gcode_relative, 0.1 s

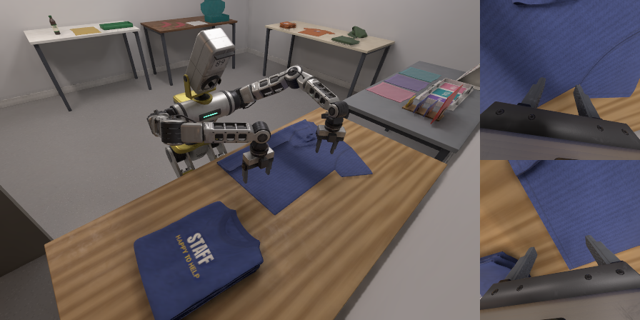R 476 -9 892, 0 1 -100, 15 99 1, 95. L 531 354 893, 0 0 -100, 68 73 0, 56. Base. Camera 954 -463 1540, -60 46 -65, 59 80 2

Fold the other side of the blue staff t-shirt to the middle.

M100 (base) 4.5 0.4 -0.4
